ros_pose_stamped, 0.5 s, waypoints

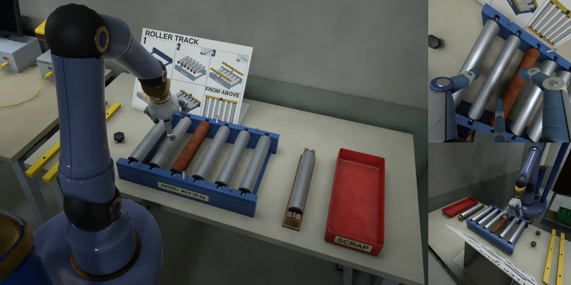R 481 26 140, 39 3 -92, 1 -100 -3, 75, tips 0 -46 146, 39 23 147, -39 23 146. Base. Camera -332 -387 841, 72 24 -65, 33 -94 2
pose: {position: {x: 0.4812, y: 0.0260, z: 0.1404}, orientation: {x: -0.980, y: -0.001, z: -0.198, w: 0.016}}
gripper: {position: 0.0754}
thumb: {thumb_x: 0.0000, thumb_y: -0.0464, thumb_z: 0.1464}
index: {index_x: 0.0393, index_y: 0.0228, index_z: 0.1465}
middle: {middle_x: -0.0391, middle_y: 0.0228, middle_z: 0.1463}
base: {forward: 0.0000, left: 0.0000, turn_left: 0.000}

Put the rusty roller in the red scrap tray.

pose: {position: {x: 0.4869, y: -0.0507, z: 0.1062}, orientation: {x: -0.984, y: 0.000, z: -0.176, w: 0.002}}
gripper: {position: 0.0763}
thumb: {thumb_x: 0.0000, thumb_y: -0.0463, thumb_z: 0.1465}
index: {index_x: 0.0398, index_y: 0.0226, index_z: 0.1466}
middle: {middle_x: -0.0394, middle_y: 0.0229, middle_z: 0.1463}
base: {forward: 0.0000, left: -0.0001, turn_left: 0.000}
